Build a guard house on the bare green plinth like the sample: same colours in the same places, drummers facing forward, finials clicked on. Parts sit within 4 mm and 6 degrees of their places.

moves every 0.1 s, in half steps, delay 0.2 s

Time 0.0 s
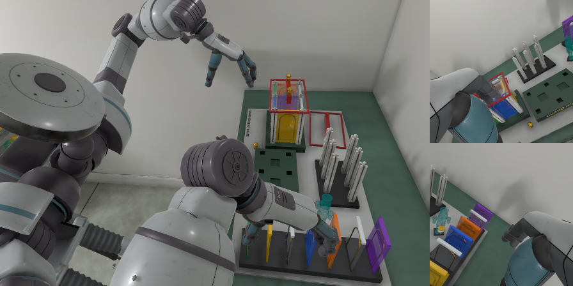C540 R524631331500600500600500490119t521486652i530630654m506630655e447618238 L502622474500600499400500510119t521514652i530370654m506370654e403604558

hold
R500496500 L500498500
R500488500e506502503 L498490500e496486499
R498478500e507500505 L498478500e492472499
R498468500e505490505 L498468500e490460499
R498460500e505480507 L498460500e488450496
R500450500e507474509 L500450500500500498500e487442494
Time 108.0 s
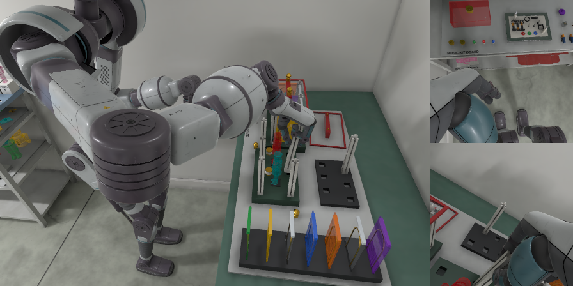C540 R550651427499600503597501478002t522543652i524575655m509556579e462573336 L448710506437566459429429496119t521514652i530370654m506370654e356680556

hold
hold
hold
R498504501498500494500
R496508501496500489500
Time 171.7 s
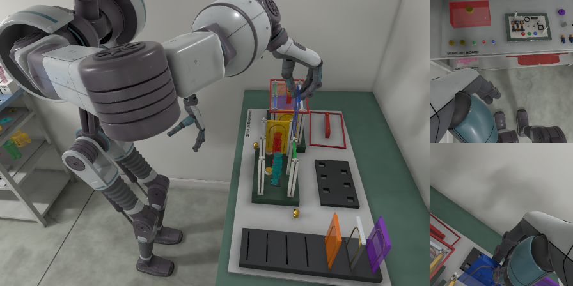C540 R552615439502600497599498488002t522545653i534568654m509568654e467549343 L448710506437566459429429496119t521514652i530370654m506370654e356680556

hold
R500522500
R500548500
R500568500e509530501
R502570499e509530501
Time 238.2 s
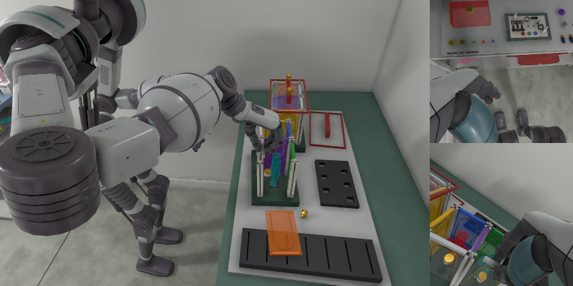C540 R524646417503600500599497489003t521547654i533569655m510570655e440568321 L448710505437566459429429496119t521514652i530370654m506370654e356680556

R500496511496500501500
R501496508t504518494i499493497
R503494503502500499500
R502494499504500499500
R500496496506500500500
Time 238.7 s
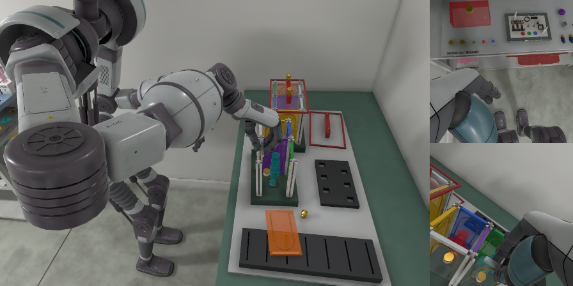C540 R524646418503600497599497489003t520546654i533569654m510569655e443568322 L448710505437566459429429496119t521514652i530370654m506370654e356680556

R502496493506500500500
R501494491506500500500t505519493
R501494491506500500500
R503496490506500498500
hold
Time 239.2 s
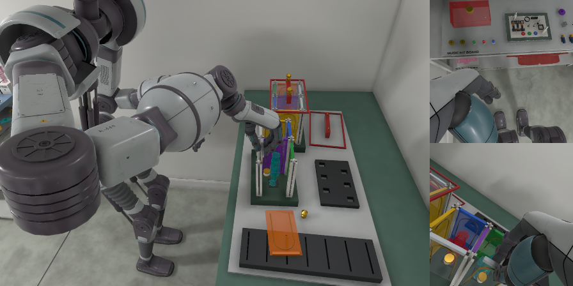C540 R524646417503600502599497489003t521546654i534569654m510569655e439569320 L448710506437566458429429496119t521514652i530370654m506370654e356680556

R501494497
R503496501496502500500
R502496506494502500500
R503494507494500500500
R502494506
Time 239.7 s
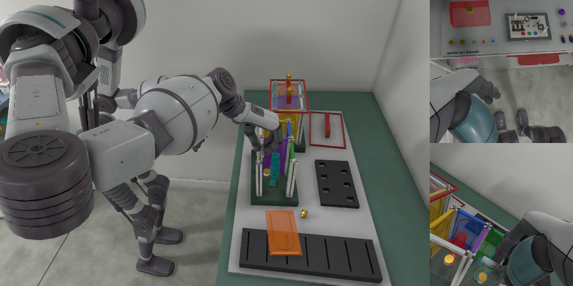C540 R524646417504600503599497489003t523546654i534569654m510569654e438569320 L448710506437566458429429496119t521514652i530370654m506370654e356680556

R501496504498500501500
hold
hold
Rt503524491i499493497m498491495
Rt504530488i498490496m498488494
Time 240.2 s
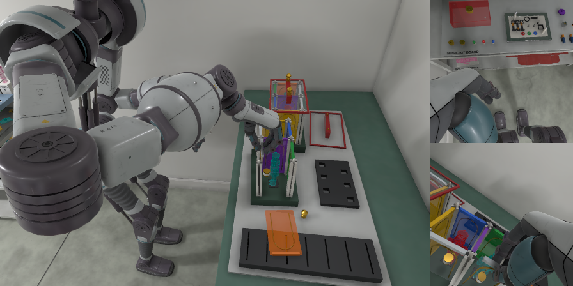C540 R524646417503600500599497489003t522545654i533568654m510569654e440569321 L448710505437566459429429496119t521514652i530370654m506370654e356680556

Rt504531488i498489496
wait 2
R501494504
R503492503
R503490503
hold
R501490502
R501488502
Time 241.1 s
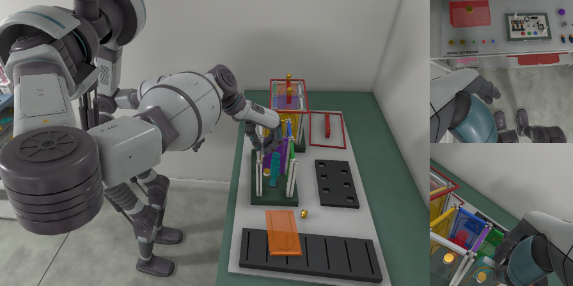C540 R524646418503600500599497489002t522546654i534568654m509569654e440569321 L448710505437566459429429496119t521514652i530370654m506370654e356680556

R501486504
hold
R499488503
R498488501
R498486501
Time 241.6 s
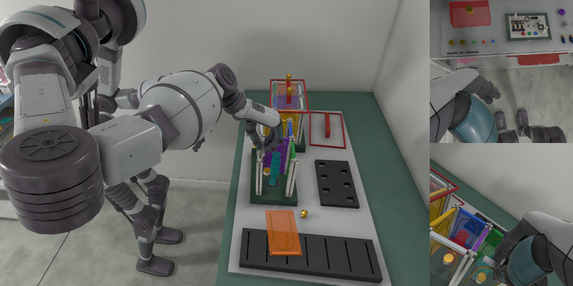C540 R524645418503600500599497489002t522547654i534569654m509570655e440568321 L448710505437566459429429496119t521514652i530370654m506370654e356680556

hold
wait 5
R499492503
R498496501
R498498501
R500500500
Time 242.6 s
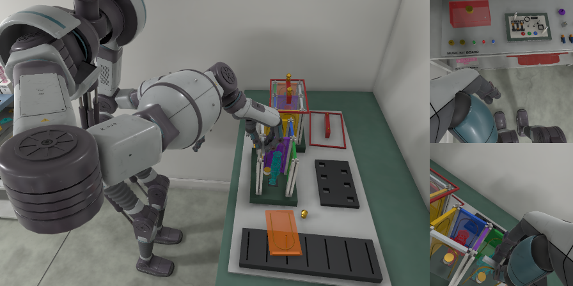C540 R524645418503600500599497489002t522547654i534569655m509570655e440568321 L448710505437566459429429496119t521514652i530370654m506370654e356680556

R501498502
R501498502
R500500500
R502500499
hold
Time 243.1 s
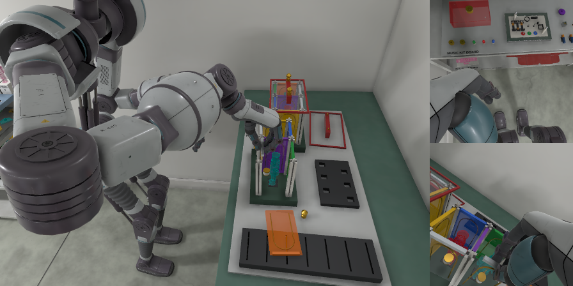C540 R524646418503600500599497489002t522547654i534569654m509570655e440569321 L448710505437566459429429496119t521514652i530370654m506370654e356680556

hold
Lt506497501i500497499m500499500
Lt542471502i502484493m500490499
Lt570435487i505467481m500473494
Lt564403461i507459470m500456483
Lt518395443i505473478m501461480
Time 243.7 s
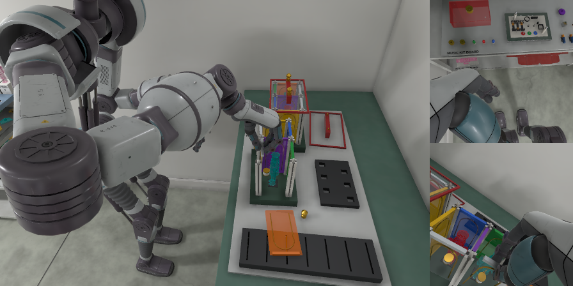C540 R524646418503600500599497489002t522547654i534569654m509570655e440569321 L448710506437566459429429496116t550498655i531360649m506363654e356680556

Lt484423454i503486487m501475484
Lt475459475i501495494m500485487
Lt489489494i499501500m500494494
Lt495507507i492526520m499525516
Lt491525515i488565531m499588523
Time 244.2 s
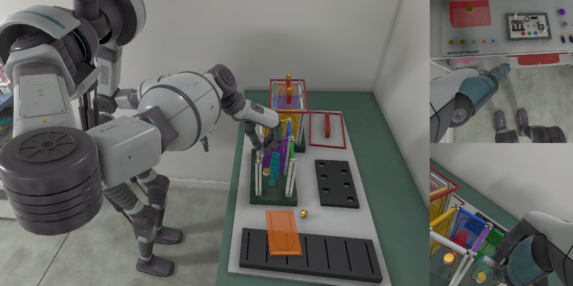C540 R524646418503600500599497489002t522547654i534569654m509570655e440569321 L448710506437566458429429496035t579376594i537328626m506313629e356680556

Lt478541514i492592522m501622482
Lt464551501i497578505m503595446
Lt466544492m502541450
Lt476526492m501508479
Lt488510494i501504499m501502492
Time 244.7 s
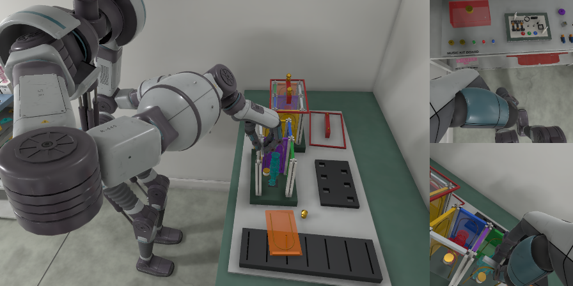C540 R524646418503600500599497489002t522547654i534569654m509570655e440569321 L448710505437566459429429496000t548424608i525430656m508443608e356680556

Lt495502497i501505499m500500494
L510494492t498502498e514504509
L524484478501502497500t498502498i500502499m500500498e540510525
L535474467505504490500i500502499e557512542
L537472462506508483500t499500498e561508552
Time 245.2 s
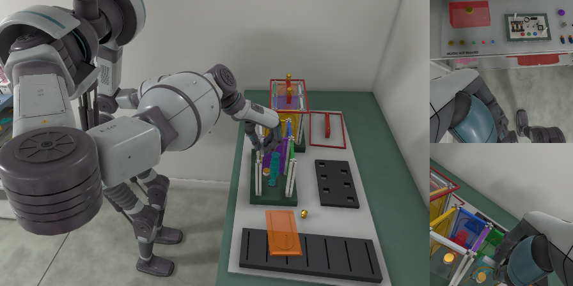C540 R524646418503600500599497489002t522547654i534569654m509570655e440569321 L449709504437566459429430496000t531445602i526439654m508445593e357681557

L534472461508510477500i500501500e557508542
R503498501 L532472462508510476500e548510518
L532472462508510476500i500501500e541512501
L532472462506510476500
L534472461505510474500
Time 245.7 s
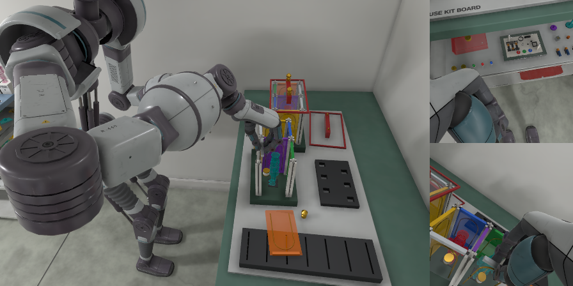C540 R524646418503600500599497489002t522547654i534569654m509569655e440569321 L458703495447579469418443497000t530445600i526439654m508446593e372683567

Rt503529488i497488495m499487493 L532474462505510474500
L531472463505512474500
L531472463505512474500
L532474462503510475500
L531474463503510475500e523508483
